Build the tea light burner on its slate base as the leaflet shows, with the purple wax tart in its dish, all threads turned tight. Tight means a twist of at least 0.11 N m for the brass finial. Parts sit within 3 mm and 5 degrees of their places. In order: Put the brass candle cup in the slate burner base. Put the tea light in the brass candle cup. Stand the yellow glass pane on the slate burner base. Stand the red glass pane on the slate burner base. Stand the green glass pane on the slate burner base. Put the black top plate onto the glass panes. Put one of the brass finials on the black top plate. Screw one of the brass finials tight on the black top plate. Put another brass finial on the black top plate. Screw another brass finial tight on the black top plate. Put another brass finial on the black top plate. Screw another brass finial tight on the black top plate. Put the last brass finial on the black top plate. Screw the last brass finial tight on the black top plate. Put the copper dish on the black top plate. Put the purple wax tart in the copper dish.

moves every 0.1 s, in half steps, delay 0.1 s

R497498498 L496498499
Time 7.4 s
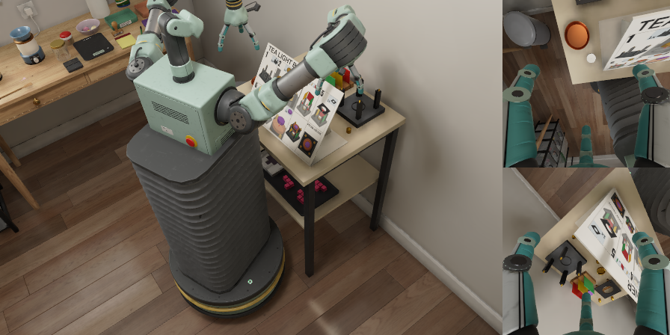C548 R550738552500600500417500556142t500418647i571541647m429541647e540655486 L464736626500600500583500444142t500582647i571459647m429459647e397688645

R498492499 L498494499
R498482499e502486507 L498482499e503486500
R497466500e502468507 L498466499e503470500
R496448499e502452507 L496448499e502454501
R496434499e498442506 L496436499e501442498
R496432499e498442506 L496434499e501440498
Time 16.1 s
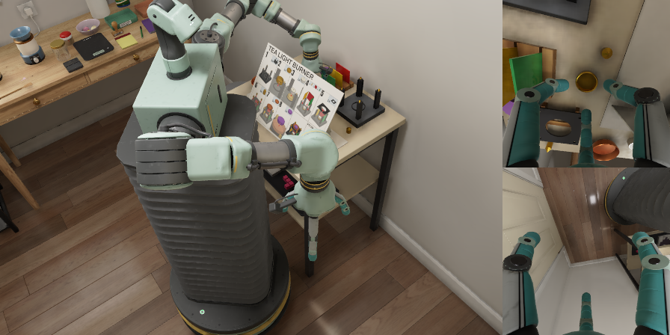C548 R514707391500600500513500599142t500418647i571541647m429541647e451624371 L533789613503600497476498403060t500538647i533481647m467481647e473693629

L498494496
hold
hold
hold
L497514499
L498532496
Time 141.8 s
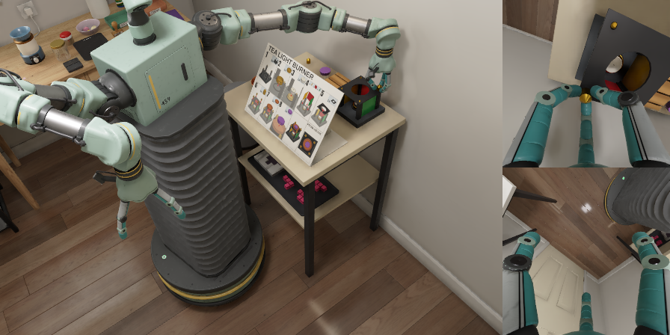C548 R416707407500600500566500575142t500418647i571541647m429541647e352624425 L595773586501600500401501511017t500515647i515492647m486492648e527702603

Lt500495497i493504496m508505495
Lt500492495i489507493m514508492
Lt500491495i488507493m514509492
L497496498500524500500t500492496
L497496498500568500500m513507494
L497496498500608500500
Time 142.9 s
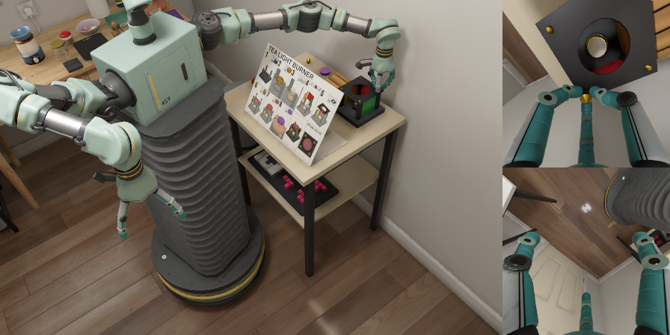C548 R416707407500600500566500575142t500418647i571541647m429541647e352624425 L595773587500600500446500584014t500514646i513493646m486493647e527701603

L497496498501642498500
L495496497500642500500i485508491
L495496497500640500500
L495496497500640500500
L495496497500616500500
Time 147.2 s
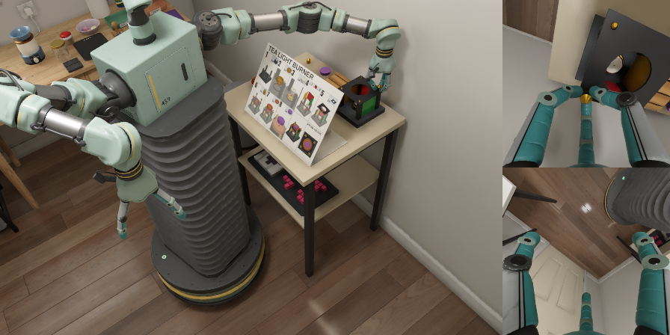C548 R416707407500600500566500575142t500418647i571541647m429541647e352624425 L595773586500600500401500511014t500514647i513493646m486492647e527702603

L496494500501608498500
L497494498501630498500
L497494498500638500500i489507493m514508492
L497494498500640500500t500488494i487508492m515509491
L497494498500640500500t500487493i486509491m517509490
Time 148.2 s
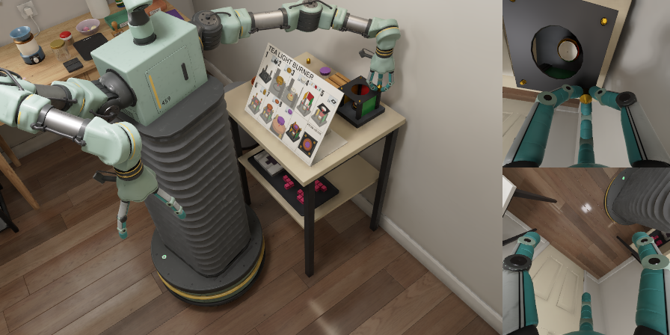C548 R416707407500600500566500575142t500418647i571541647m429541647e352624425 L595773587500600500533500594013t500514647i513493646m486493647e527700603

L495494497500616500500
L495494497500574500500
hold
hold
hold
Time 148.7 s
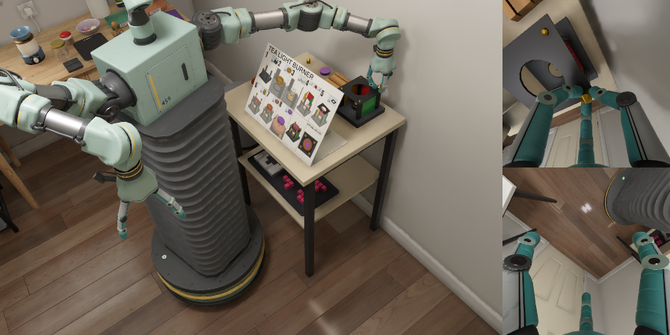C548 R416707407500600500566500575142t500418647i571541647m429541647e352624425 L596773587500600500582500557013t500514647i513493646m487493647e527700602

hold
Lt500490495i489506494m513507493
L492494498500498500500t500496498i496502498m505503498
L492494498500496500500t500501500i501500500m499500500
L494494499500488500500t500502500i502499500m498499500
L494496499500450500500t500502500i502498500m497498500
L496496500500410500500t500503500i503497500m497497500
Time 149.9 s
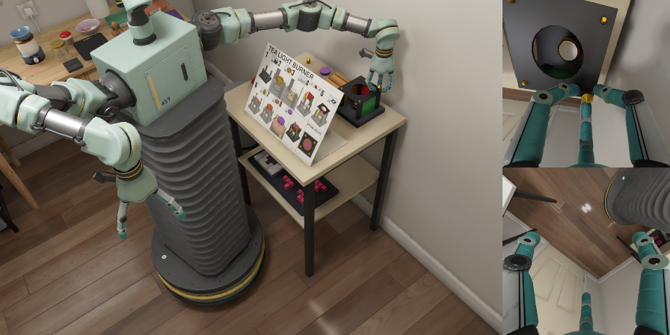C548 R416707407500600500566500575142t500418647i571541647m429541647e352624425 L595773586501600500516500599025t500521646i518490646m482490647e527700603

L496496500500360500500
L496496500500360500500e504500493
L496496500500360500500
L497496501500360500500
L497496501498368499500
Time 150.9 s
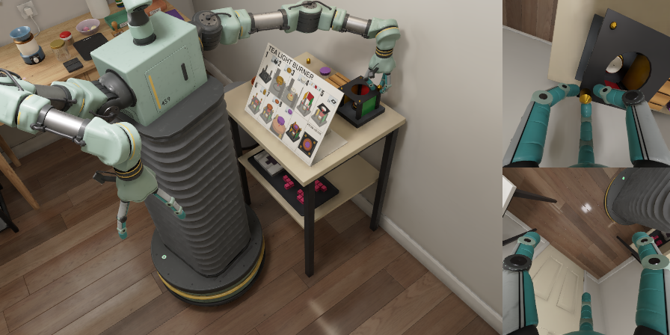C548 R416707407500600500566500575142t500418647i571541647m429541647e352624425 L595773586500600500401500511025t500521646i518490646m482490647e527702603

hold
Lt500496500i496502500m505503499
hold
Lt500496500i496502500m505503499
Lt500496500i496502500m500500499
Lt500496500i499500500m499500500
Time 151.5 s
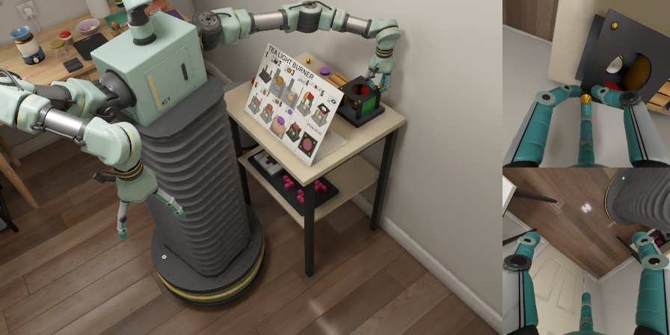C548 R416707407500600500566500575142t500418647i571541647m429541647e352624425 L595773586500600500401500511018t500517646i515492647m485491647e527702603

Lt500498501
Lt500491495i486508492m515508492
L497496501t500481488i474516481m528516481
Lt500474482i466520471m535520471
Lm534519472
L496494500500526500500i467518473m533518473
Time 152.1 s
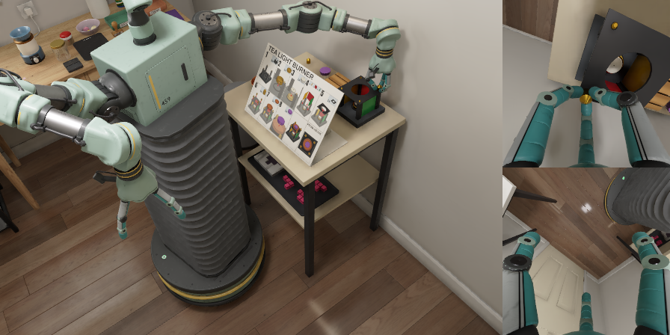C548 R416707407500600500566500575142t500418647i571541647m429541647e352624425 L595774586500600500401500511012t500513645i513494646m487493646e527702603

L496494500500570500500t500480488i472514480m528515480
L496494500500610500500t500483490i475512483m525513483
L496494500501634498500
L496494500501644498500t500481489i474514482m527513482
L497494498500646500500t500478486i471515478m530515478
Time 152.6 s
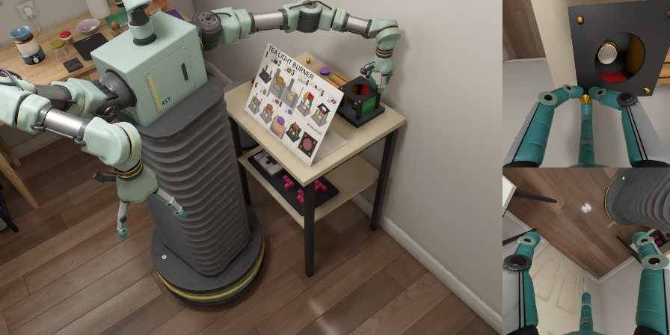C548 R416707407500600500566500575142t500418647i571541647m429541647e352624425 L595774586500600500418500558013t500513645i512493646m486493646e527701603

L497494498500646500500t500476484i468517474m533516474
L497494498500646500500t500475483i467518473m534517473
L497494498500642500500
L497494498501632498500
L495494497501618498500
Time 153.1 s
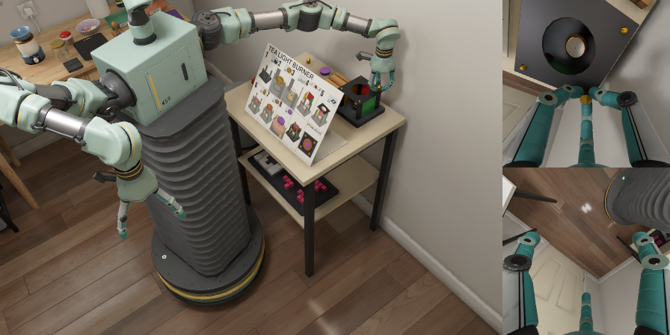C548 R416707407500600500566500575142t500418647i571541647m429541647e352624425 L595774587500600500508500600012t500513645i512494646m486493646e527700603

L495494497500602500500
L495494497500586500500
L496494495500568500500i469518474m536514473
L496494495500550500500
L496494495500536500500
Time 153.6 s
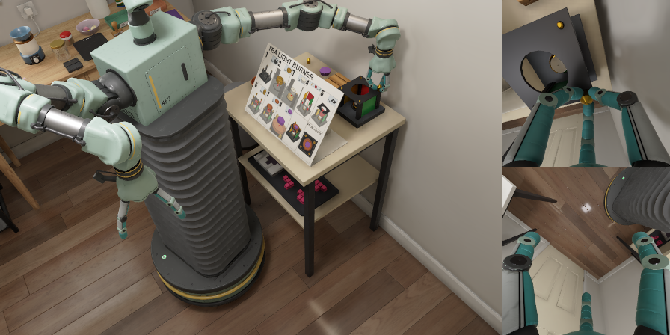C548 R416707407500600500566500575142t500418647i571541647m429541647e352624425 L595774587500600500572500570012t500513645i510492645m484495646e527699603

L496494495500522500500i471521474m537512472
hold
hold
Lt499475483i472522474m538511472
hold
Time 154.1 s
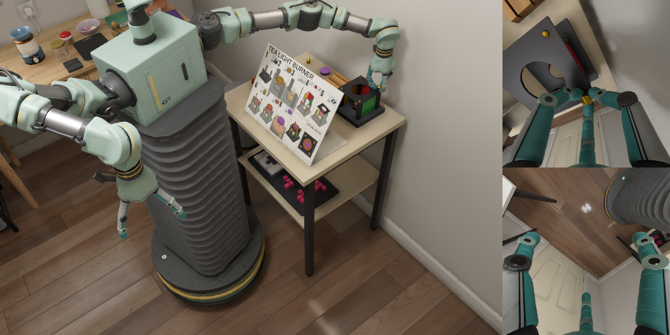C548 R416707407500600500566500575142t500418647i571541647m429541647e352624425 L595774587500600500582500557012t500513645i509491645m484495646e527699603

hold
L496494495498510499500
L494494494498518499500t499475484i473522475m539510472
L494494494500524500500
L494494494500522500500
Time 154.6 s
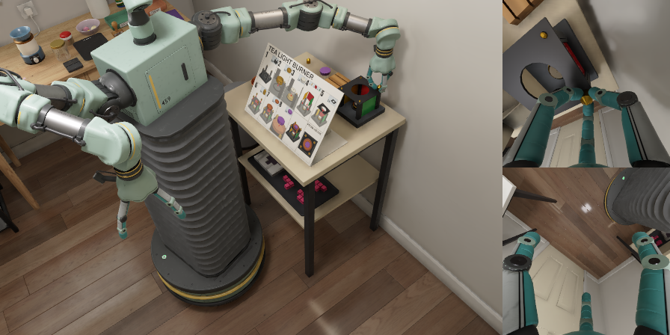C548 R416707407500600500566500575142t500418647i571541647m429541647e352624425 L595774587500600500584500555012t500513645i509492645m484495646e527699603

L495494493500518500500t499475483i473523474
L494494494500512500500t499475483m540509471
Lt499475483
Lt499475483
Lt499475483m540508471
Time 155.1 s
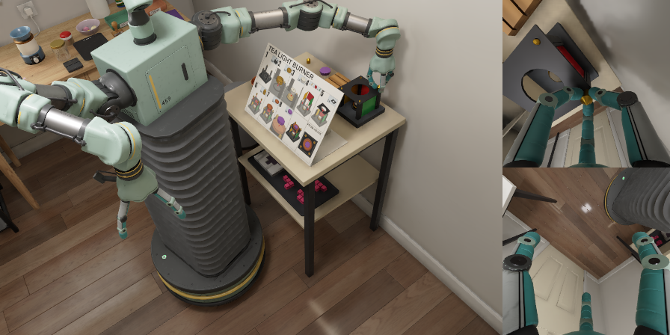C548 R416707407500600500566500575142t500418647i571541647m429541647e352624425 L595774587500600500590500544012t500513645i510492645m485495646e527699603

Lt498475483i474524475
Lt498475483
Lt498475483
L494492494t499487493i485512490m524506488
Lt500499500i499500500m501500500
Lt500501500i501499500m499499500
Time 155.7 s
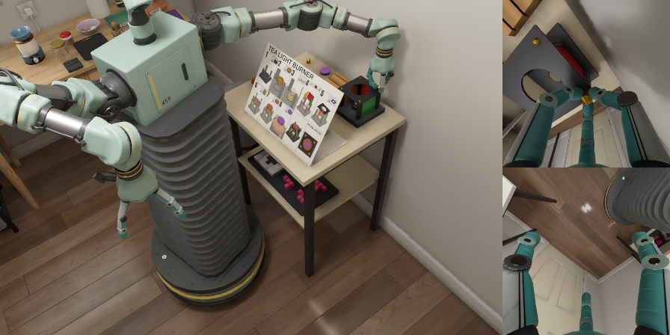C548 R416707407500600500566500575142t500418647i571541647m429541647e352624425 L595774587500600500590500543013t500513645i510492646m485495646e527699603

Lt500502499i502499499m498498499
Lt500502499i502499499m498498499
Lt500504499i506497500m496496500
Lt500505500i507497501m498496501
Lt500505501i505499501
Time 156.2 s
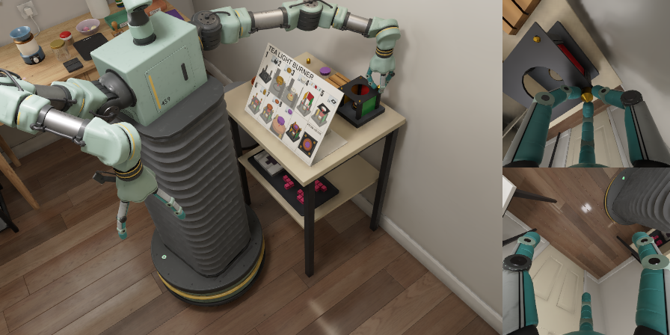C548 R416707407500600500566500575142t500418647i571541647m429541647e352624425 L595773586500600500590500543022t500519646i514490646m481493646e528699603

L497486501t500502501m500498501
L497466501i501500500
L490442501i501500500m500499500
L476424505500494500500
L448432509500486500500
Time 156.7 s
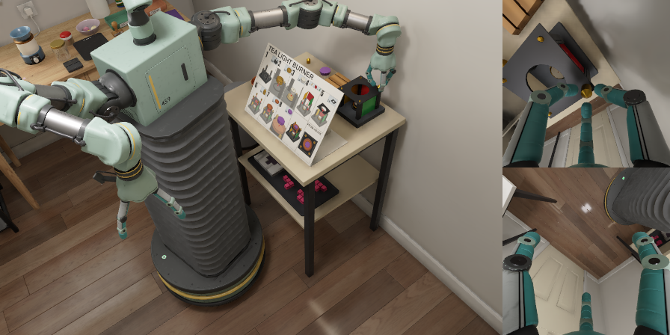C548 R416707407500600500566500575142t500418647i571541647m429541647e352624425 L595771586500600500590500543029t500523646i519488646m480489647e527697604

L415462515500474500500
L385496518500466500500
L367518522500460500500
L357528523499456502500
L352532523499454502500
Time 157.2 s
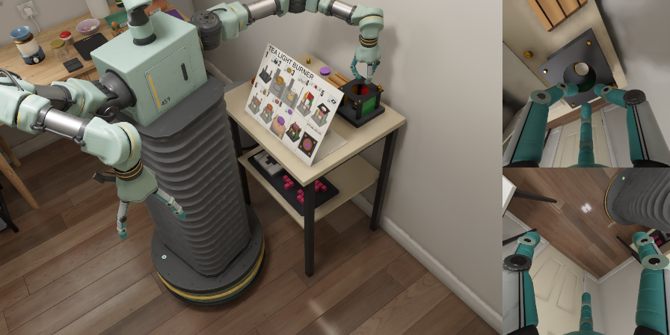C548 R416707407500600500566500575142t500418647i571541647m429541647e352624425 L579763589501600500581499558030t500523646i520488646m480489647e517692623

L351536522499454502500
L353542521499456502500
L362554521499458502500
L385576518499466502500
L414588512499474502500
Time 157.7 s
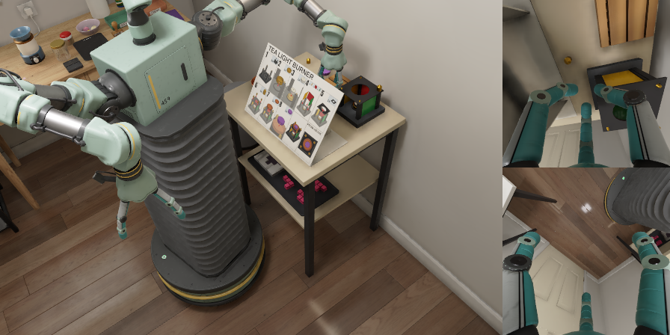C548 R416707407500600500566500575142t500418647i571541647m429541647e352624425 L549772594501600501559499581030t500523646i520488646m480489647e502686640

L448584506499484502500
L473566503
L489538503
L495516501
hold
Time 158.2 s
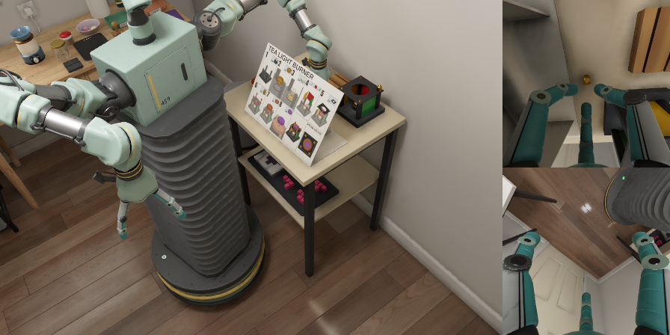C548 R416707407500600500566500575142t500418647i571541647m429541647e352624425 L538787596500600500549500587030t500523646i520488646m480489647e502687640

hold
hold
hold
hold
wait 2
L500498500
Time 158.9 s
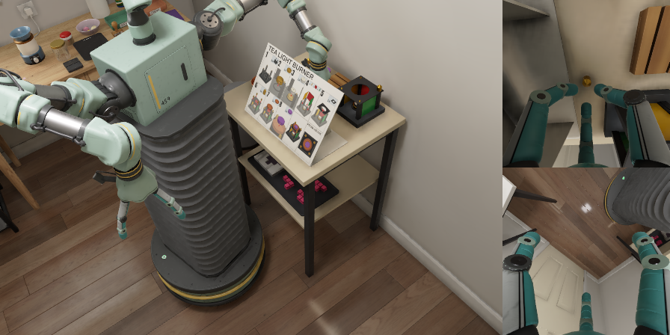C548 R416707407500600500566500575142t500418647i571541647m429541647e352624425 L538788596500600500549500587030t500523646i520488646m480489647e502687640

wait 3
L499516502
L499532502
L499548502
L497550501
L497546501
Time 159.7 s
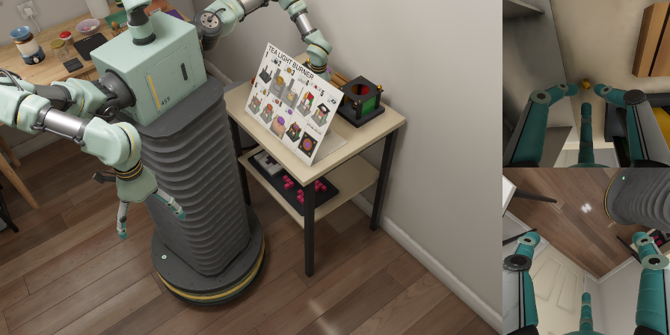C548 R416707407500600500566500575142t500418647i571541647m429541647e352624425 L538793596500600500549500587030t500523646i520488646m480489647e504689638

L497538501
L497524501
hold
L497502501
hold
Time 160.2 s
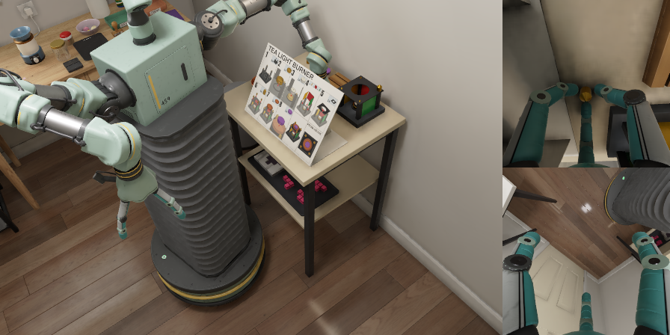C548 R416707407500600500566500575142t500418647i571541647m429541647e352624425 L538800596500600500549500587030t500523646i520488646m480489647e507692636

hold
Lt500495500i496502500m505502500
hold
Lt500495500i496503500m505503500
Lt500495500i496503500m505503500
Lt500495500i496503500m504503500
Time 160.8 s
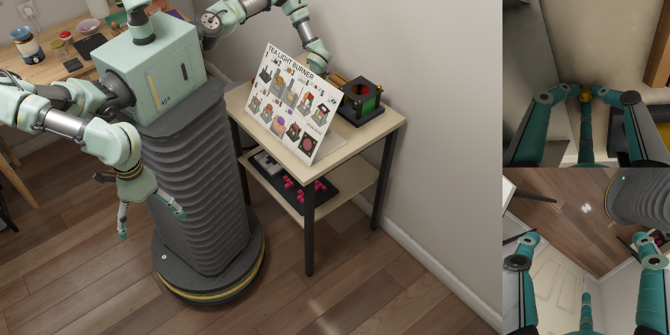C548 R416707407500600500566500575142t500418647i571541647m429541647e352624425 L538801596500600500549500587022t500518646i517490647m484490647e507692635

Lt500495500i498501500
Lt500497498i495502497m505503497
Lt500493496i489506494m511507494
Lt500488493i484510490m517510489
Li484509491
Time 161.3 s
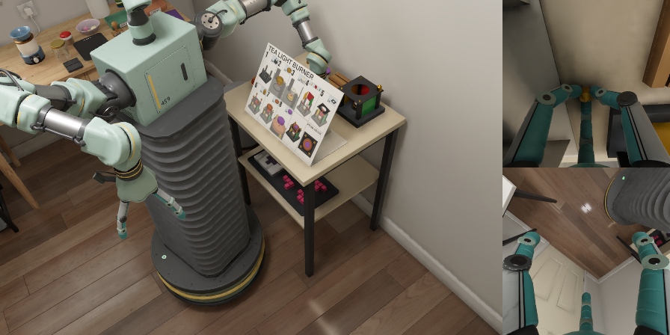C548 R416707407500600500566500575142t500418647i571541647m429541647e352624425 L538801596500600500549500587015t500515646i514492646m487492647e507692635

L498484499
L498458499
L498424499
Re505500499 L497392501e460468537
L503370502500490500500
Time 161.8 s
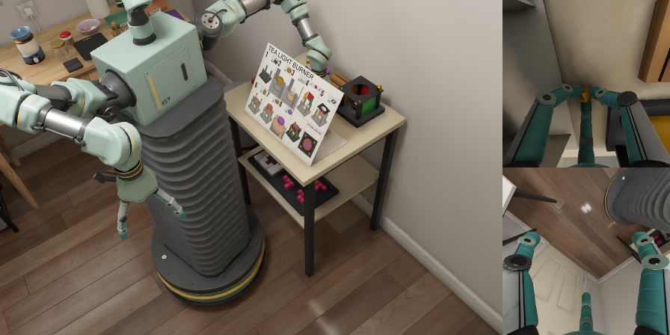C548 R416707407500600500566500575142t500418647i571541647m429541647e352624425 L538795596500600500549500587014t500514646i514492646m488493646e505690637

L516362505500476500500
L535376511499452502500
L560404516499424502500
L578434520499402502500
L587458521500390500500
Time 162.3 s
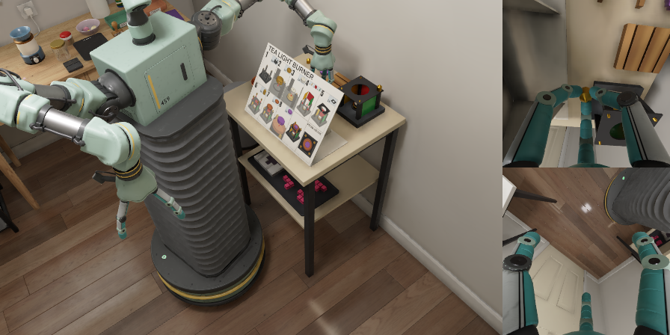C548 R416707407500600500566500575142t500418647i571541647m429541647e352624425 L544770597500600500527500596014t500514646i514492646m488493646e498685644

L589472522500388500500
L588478524501386498500
L588480524501386498500
L588480524501386498500
L586486523500388500500
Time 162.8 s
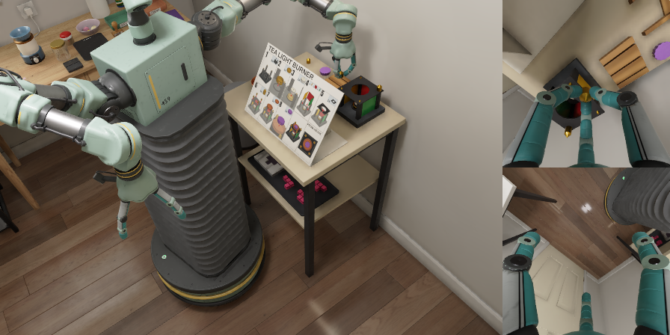C548 R416707407500600500566500575142t500418647i571541647m429541647e352624425 L563764602500600500450500586014t500514646i514492646m488493646e504687638

L586496523500390500500
L574512520500404500500
L554528515501428498500
L532530509501456498500
L513520505
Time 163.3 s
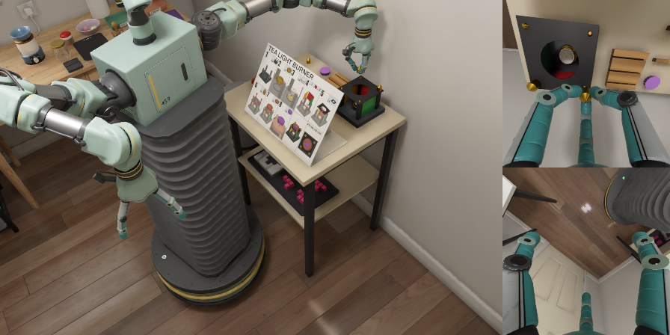C548 R416707407500600500566500575142t500418647i571541647m429541647e352624425 L579764606499600499406499534014t500514646i514492646m488493646e514691628

hold
hold
Lm515508491
hold
hold
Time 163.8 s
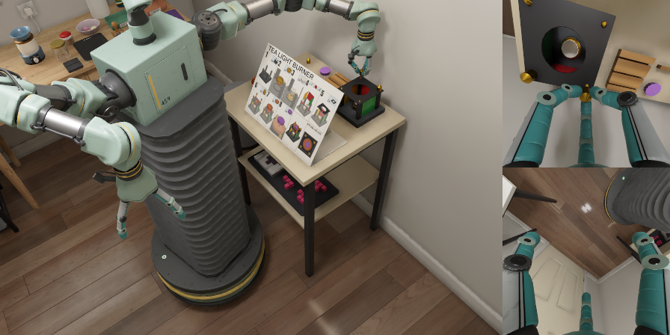C548 R416707407500600500566500575142t500418647i571541647m429541647e352624425 L582768607500600500402500521014t500514646i514492646m488493646e515693626

L496508500503500499500
L493518500
L493522500
L495516501500500500500
L497508501
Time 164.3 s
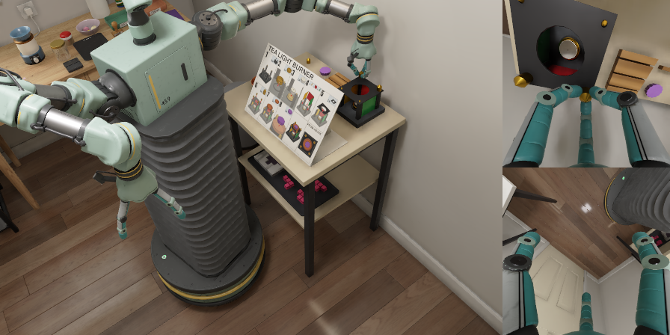C548 R416707407500600500566500575142t500418647i571541647m429541647e352624425 L581771607500600501402500521014t500514646i514492646m488493646e515693626

hold
hold
L497498498500546500500
L497498498500590500500e505494496
L497498498500626500500
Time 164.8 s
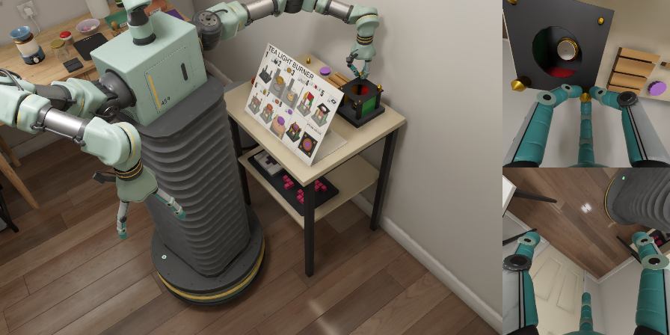C548 R416707407500600500566500575142t500418647i571541647m429541647e352624425 L581772607500600501406500533014t500514646i514492646m488493646e516694625

L497498498500636500500
L496498500500640500500
L496498500500642500500
L496498500502642501500
L496498500502642501500
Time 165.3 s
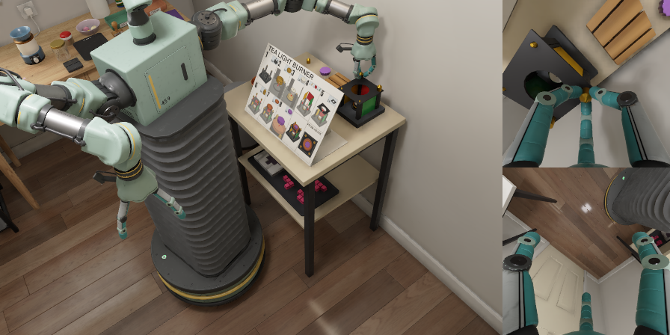C548 R416707407500600500566500575142t500418647i571541647m429541647e352624425 L581772607500600500464500593014t500514646i513492646m487493646e516693625

L496498500502640501500
L496498500499640502500
L496498500499640502500
L496498500500634500500
L496498500500596500500m517507491
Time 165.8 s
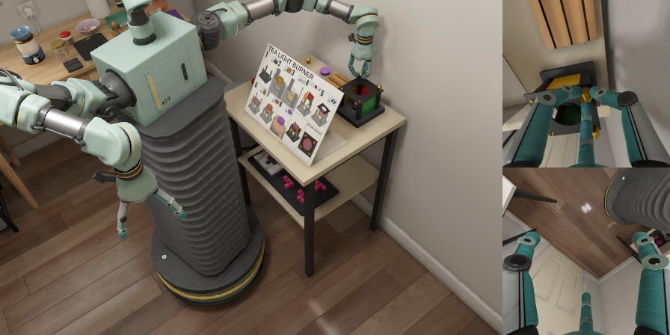C548 R416707407500600500566500575142t500418647i571541647m429541647e352624425 L582772607500600500568500573014t500514646i513492646m487493646e516693625

L496498500500554500500
hold
hold
hold
hold
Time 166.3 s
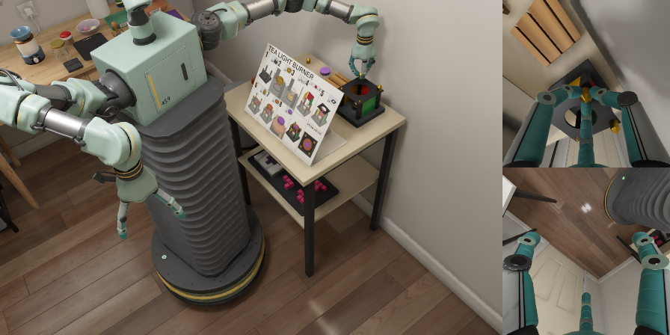C548 R416707407500600500566500575142t500418647i571541647m429541647e352624425 L582772607500600500588500547014t500514646i513492646m487493646e516693625

L495498501502498501500t500494497i492505496m509504496
L495498501502496501500t500499500i499500500m501500500
L495498501500494500500t500501500i501499500m499499500
L495498501500488500500t500502500i502498500m498498500
L496498500500452500500t500503500i503498500m497498500
L497498501501410498500
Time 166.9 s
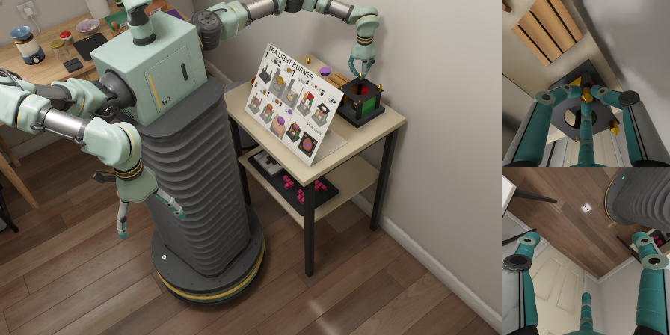C548 R416707407500600500566500575142t500418647i571541647m429541647e352624425 L581772607500600500586500551019t500517647i515491646m485492647e516693625

L498496499501378498500
L497496501501366498500t500501500m499499500
L498494499500362500500t500501500
L497496501500360500500t500501500i501500500m499499500e506494494
L497496501501360498500t500501500
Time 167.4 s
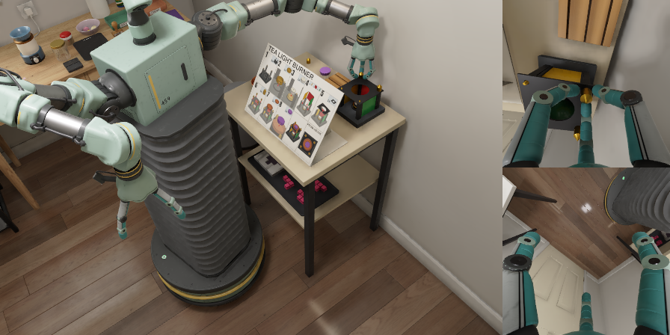C548 R416707407500600500566500575142t500418647i571541647m429541647e352624425 L581772607500600501517499599024t500520647i517490646m483490647e516694625

L497496501501360498500
L496496500499360497500
L496496500498360499500
L496496500498360499500
L498496499500368500500
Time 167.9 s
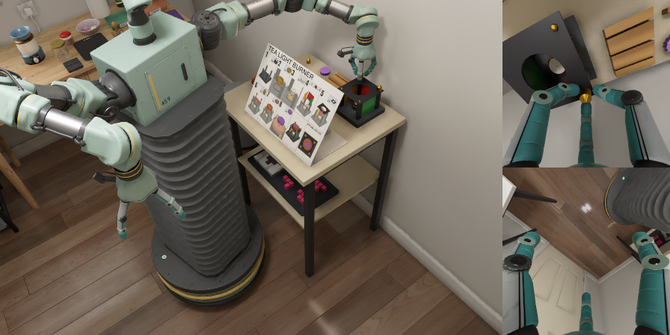C548 R416707407500600500566500575142t500418647i571541647m429541647e352624425 L581772607500600501433500574025t500520647i518490646m482490647e516693625

L498498499500406500500
L498496499500448500500
hold
hold
hold
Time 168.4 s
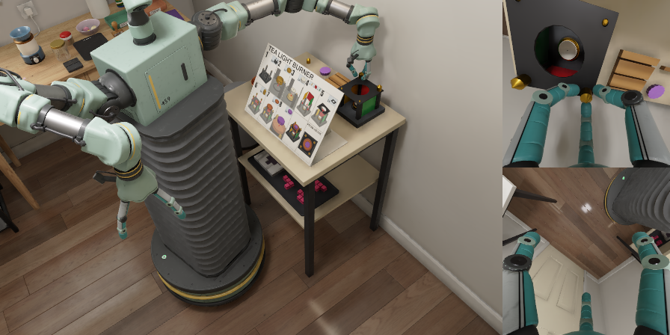C548 R416707407500600500566500575142t500418647i571541647m429541647e352624425 L581772607500600500402500522025t500520647i518490646m482490647e516693625

hold
hold
hold
L496496500
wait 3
Lt500495500i496502500m505503500
hold
Lt500495500i496502500m505503500
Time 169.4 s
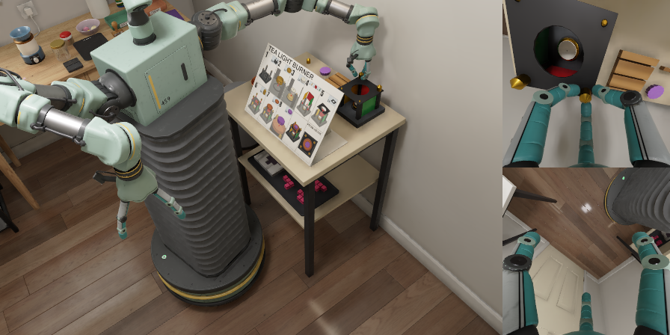C548 R416707407500600500566500575142t500418647i571541647m429541647e352624425 L581772607500600500402500522021t500518647i516491647m484491647e516693625

Lt500495500i496502500
Lt500497500i500500499m501500499
Lt500495498i493504497m508505496
Lt500491495i487507493m514508492
Lt500488493i483510490m518511489
L496496500501524498500t500488493
L496496500500568500500
L496496500500608500500m517509490
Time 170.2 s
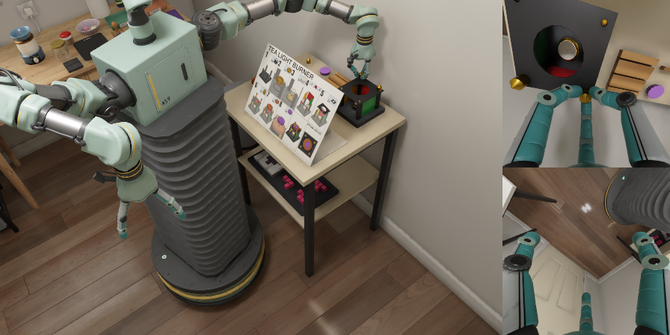C548 R416707407500600500566500575142t500418647i571541647m429541647e352624425 L581772607500600500403500524014t500513646i514492646m487493647e516693625

L496496500500630500500
L496496500500638500500
L497496498500640500500
L497496498502640501500
L497496498502640501500
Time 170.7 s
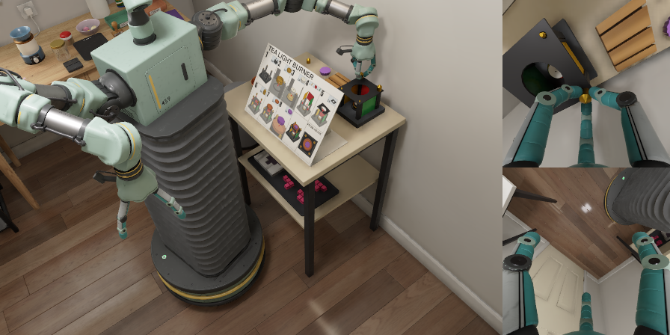C548 R416707407500600500566500575142t500418647i571541647m429541647e352624425 L581772607500600500447500585013t500513646i513492646m487493647e515693626

L496496500499642502500
L494496499499642502500
L494496499499642502500
L494496499500640500500i486509492m518507490
L494496499500616500500
